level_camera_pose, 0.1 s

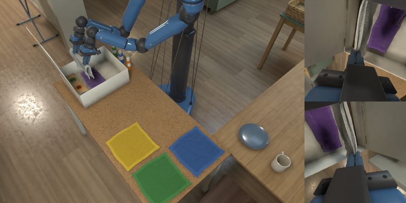R -560 1132 1272, -37 88 -29, -69 -47 -55, 7. L -471 1132 1160, -36 88 -29, 69 47 55, 7. Base. Camera 1408, -2 81 59, 100 2 0
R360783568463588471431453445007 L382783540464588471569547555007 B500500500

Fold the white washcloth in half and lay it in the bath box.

R360783568463588470431453446004 L382783540463588470569547555004 B500501500
